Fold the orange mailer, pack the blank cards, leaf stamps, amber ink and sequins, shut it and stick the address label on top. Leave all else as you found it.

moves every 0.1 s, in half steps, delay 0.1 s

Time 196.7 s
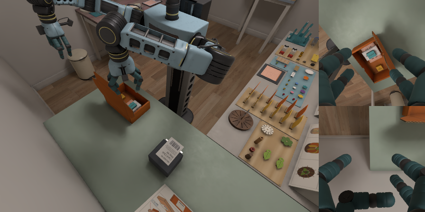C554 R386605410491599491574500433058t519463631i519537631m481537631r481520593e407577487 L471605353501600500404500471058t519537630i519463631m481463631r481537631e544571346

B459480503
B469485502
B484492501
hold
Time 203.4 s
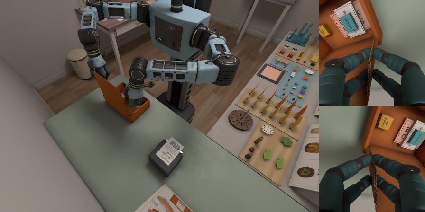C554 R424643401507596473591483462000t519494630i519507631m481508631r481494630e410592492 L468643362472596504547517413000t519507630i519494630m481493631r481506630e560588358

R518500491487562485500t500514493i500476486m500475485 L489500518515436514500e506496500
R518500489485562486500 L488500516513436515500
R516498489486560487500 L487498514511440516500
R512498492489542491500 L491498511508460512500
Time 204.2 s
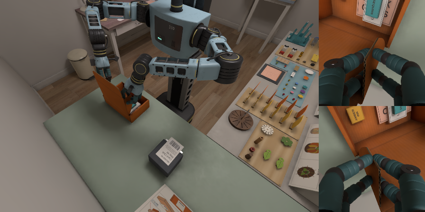C554 R428643398499592460554467422000t519494630i519508631m481508631r481495629e410592494 L464643366460592494583533455000t519507629i519494631m481492631r481506630e562586358

R501498502500494500500t500510495i500480489m500480489r500515492 L502500501500504500500t500491496i500518490m500520489r500484492
R497498505505476503500t500503499i500493497m500493497r500505498 L507498496496524495500t500497499i500507497m500507497r500494498
R491498511509454508500t500499500i500501500m500501500r500499500 L512498492493546490500t500501500i500499500m500499500r500501500
R487498514512438513500t500497500i500503500m500503500r500497500 L515498487490562486500t500503500i500497500m500497500r500503500
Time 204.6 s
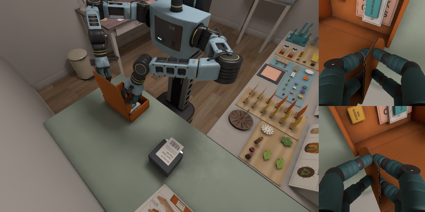C554 R428643398500592461557468424000t519494630i519508631m481508631r481494630e410592494 L464643366461592495582532452000t519507629i519493631m481492631r481506630e562587358

R486498515513430515500t500495500i500505500m500505500r500495500 L515498487489568484500t500505500i500495500m500495500r500505500
R485498513513430515500t500486500i500513499m500513499r500486500 L514498485485570486500t500514501i500486499m500486499r500514500
R482498511511430518500t500484501i500511500m500511500r500485501e504494484 L512498484484568488500t500516501i500488500m500488499
R482498509509432518500t500485501r500490501 L512498484483568491500t500515501m500492500
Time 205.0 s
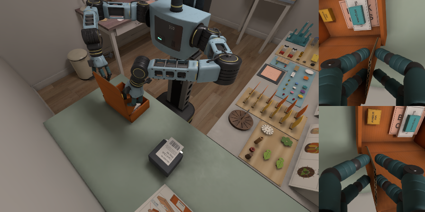C554 R425643400506595469584479450010t519487630i519514631m481514631r481488630e410593493 L467643363469595503559522422011t519514630i519487631m481486632r481512630e561588358

R482490509508434519500t500494501i500503500r500496501 L512492484483564491500t500504500
R484452515504450515500t500501500 L519456486486552494500t500497500
R486414525499464511500t500504500 L524422495489536497500r500500501
R491404532487470506500 L526428532487530498500
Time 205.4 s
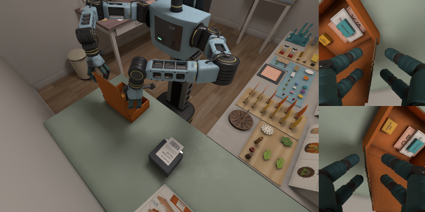C554 R422641402507597477598490486030t519475631i519521631m481521631r481478631e411591492 L469641360476597504525510404030t519525631i519479631m481478631r481521630e559588358

R496420537473468502500 L522462577484532496500e500470508
R498448536460460499500 L513506609480536495500
R497464532453456497500 L507532623479536494500
R497472520449454496500 L504546628479536494500
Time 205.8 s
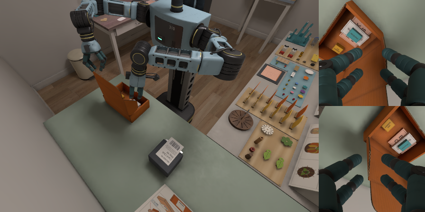C554 R421626407510593465599492507027t519478631i519521631m481522631r481478631e410589502 L473633370477597500506501400027t519522631i519479631m481478632r481521631e561583359

R501472502446454495500 L506552627480538495500
R503474476446454495500 L509558616480540495500
R506474450446452495500 L512564599477544494500
R507474431446452495500 L514570563473550493500
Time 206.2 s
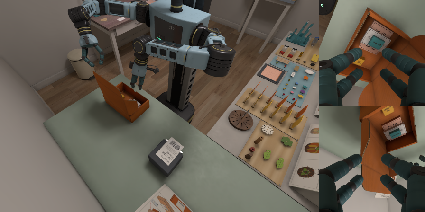C554 R421621408526578443593497537027t519478631i519521631m481522631r481478631e409596514 L473642392480597491482487402027t519522631i519479631m481478632r481521631e552581361

R506474427449456496500 L517574530469556493500e459508508
R506482448464470498500 L522578504467560493500e471510507
R505490474481486499500 L523574493469558493500e480510504
L517552495478540496500
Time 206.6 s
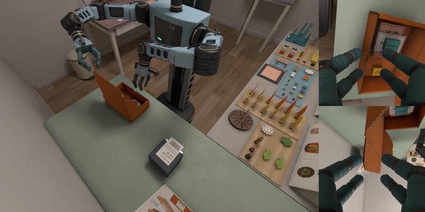C554 R422617396544558432580509560027t519478631i519521631m481522631r481478631e409601508 L476655399479596480452472417027t519522631i519479631m481478632r481521631e543582362

hold
L504506501
hold
hold
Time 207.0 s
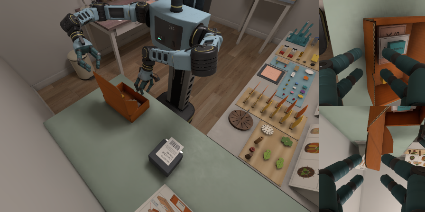C554 R422616396545556431579511561027t519478631i519521631m481522631r481478631e409602507 L478662399477594474437465430027t519522631i519479631m481478632r481521631e542583363

hold
hold
R504498501
R506498500
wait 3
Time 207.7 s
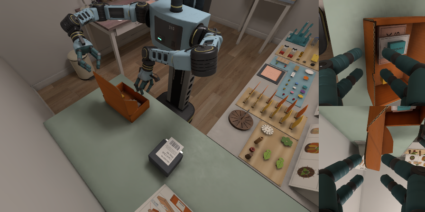C554 R422616395545557431579510561027t519478631i519521631m481522631r481478631e409602507 L478662399477594474438465430027t519522631i519479631m481478632r481521631e542583363

R512514484500498500500t500505500i500494500m500494500r500505500e499498484 L495518497t500496501i500505500m500506500r500494500
R523528466500496500500 L486538496500498500500
R530540452500494500500t500505500r500505500 L482552495500496500500t500495500i500505500m500506500r500494500
R530542452t500501500i500494500m500494500r500506500 L482552495500494500500t500494500i500505500m500506500r500494500
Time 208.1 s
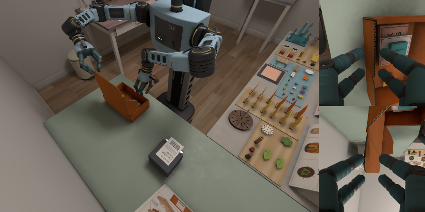C554 R425619392547556432578510562019t519482631i519517631m481517631r481482631e409602505 L476666398477594474438466430021t519519632i519482631m481482632r481517631e540585363

R521528467t500499500i500494500m500494500r500505500 L489536497t500494500i500505500m500506500r500494500
Ri500494500m500494500r500505500 Lt500495500i500505500m500506500r500494500
R506500498499500502500i500494500m500494500r500506500 L501502502t500494500i500505500m500506500r500494500
Ri500494500m500494500r500505500 Lt500494500i500505500m500506500r500494500
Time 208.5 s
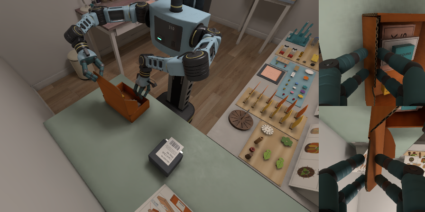C554 R428624386548557433577510563013t519482631i519511631m481511631r481488631e409603499 L474672397478594474440466428009t519512631i519487631m481489632r481510632e536589364

Ri500494500m500494500r500506500 Lt500494500i500505500m500506500r500499500
Rr500506500 Lt500498499i500505500m500501499r500500499
Rt500503499i500495498m500495498r500505498 Lt500498499i500501500m500503499r500497499
R503500503498498501500t500509497i500488493m500488493r500513493 Lt500492496i500509495m500512494r500486494
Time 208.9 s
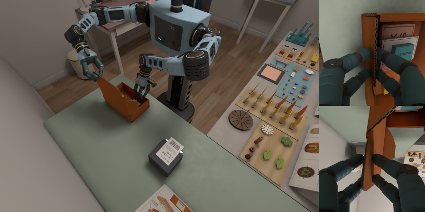C554 R428624386547557433577511563009t519482631i519507632m481507632r481491632e409603499 L474672398478594474439466428001t519509632i519491632m481491632r481510632e536589364

R506500507487494512500t500514495i500480488m500480488r500521488 Lt500486493i500518490m500521489r500477489
R510502512474488524500t500514494i500477485m500476485r500526485 Lt500482490i500525485m500527484r500472484
R513502517464484533500i500478486r500526485 Li500523486
R516504518463482538500r500526484
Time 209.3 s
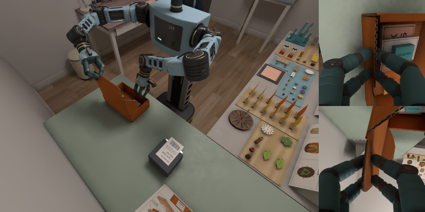C554 R429624387546554429573523565000t519490628i519504630m481504630r481491632e409604501 L473672397478594474439466428000t519507631i519493630m481493631r481507631e536589364

R513506517464482540500t500508496r500526485 Lr500474484
R513508515464482542500m500479487
R513512515465482544500
R512514513465484546500t500507497m500481488r500527484
